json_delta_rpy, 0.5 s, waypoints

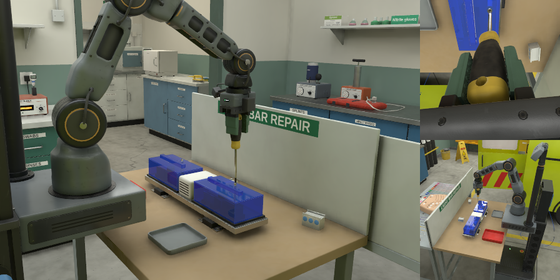R 483 -73 273, 0 0 -100, 98 19 0, 33. Base. Camera -241 -951 513, 57 79 -23, 81 -58 2

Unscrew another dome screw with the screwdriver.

{"arm": {"position": {"x": 0.2, "y": 0.1, "z": 0.7}, "rotation": {"roll": 0.1, "pitch": 0.4, "yaw": -66.9}, "grip": 0.17}, "base": {"forward": 0.2, "left": 0.0, "turn_left": 0.0}}
